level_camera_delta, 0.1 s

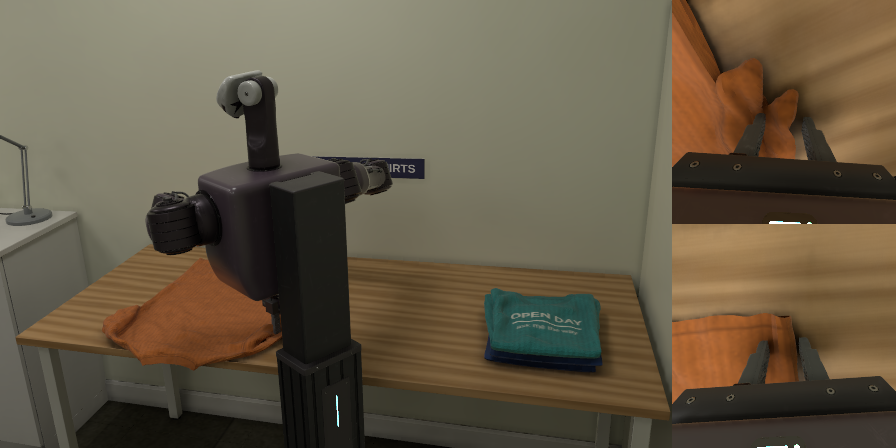R -121 922 2141, 7 96 29, 96 1 -27, 35. L -191 921 1706, -1 100 2, 72 2 -70, 44. Base. Camera 938, -2 33 94, 100 5 0

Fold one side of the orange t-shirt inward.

R498502501500500500490 L499504501499500500488 B500500500
